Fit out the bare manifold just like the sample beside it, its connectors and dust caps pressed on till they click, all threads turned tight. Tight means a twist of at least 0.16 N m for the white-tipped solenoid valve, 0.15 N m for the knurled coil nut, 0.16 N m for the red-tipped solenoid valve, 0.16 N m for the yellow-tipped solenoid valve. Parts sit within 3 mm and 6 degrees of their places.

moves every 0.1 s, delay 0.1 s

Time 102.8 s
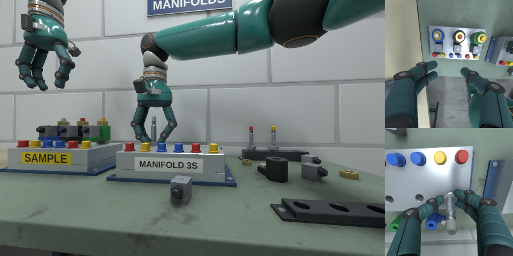C500 R477506329500600500402500520018t500483645i512517646m488519646e542453294 L410470325500600500600500491044t500532646i512470647m488470647e376442266 E506500

R500499500500559499500
R500499500499559500500t500525487e499493498 Le500500500
R500499500499559500500
R500499500500557500500
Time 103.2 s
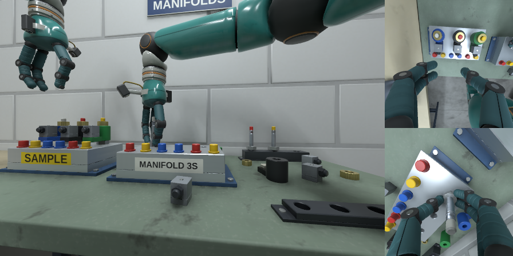C500 R476506329500600500464500593018t500483645i512517646m488519646e542451294 L410470325500600500600500491044t500532646i512470647m488470647e376442266 E506500

R500499500500551500500
R500499500499543500500e499495498
R500499500499535500500
R500499500499529500500
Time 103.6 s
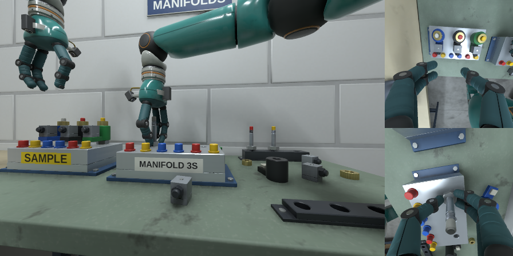C500 R476506329500600500534500594018t500483645i512517646m488519646e541449293 L410470325500600500600500491044t500532646i512470647m488470647e376442266 E506500

R500499500499525500500
R500499500500521500500
R500499499500513501500
R501499499
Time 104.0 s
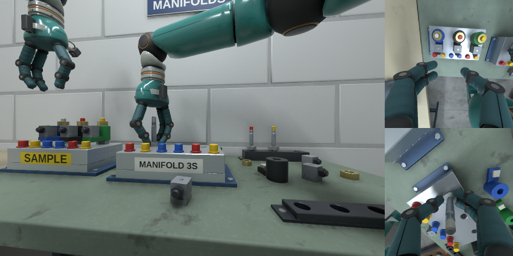C500 R476506329501600500561499579018t500483645i512516646m488519646e541449293 L410470325500600500600500491044t500532646i512470647m488470647e376442266 E506500

hold
hold
R500499499499505500500
R500499500499509500500
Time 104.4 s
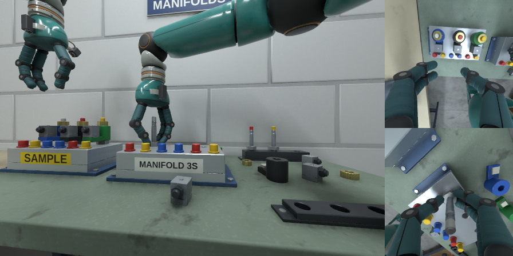C500 R476506329500600500566500575018t500483645i512516646m488519646e541449293 L410470325500600500600500491044t500532646i512470647m488470647e376442266 E506500

R500499499500510500500
R501499499500509500500
R501499499499506500500e501496498
hold
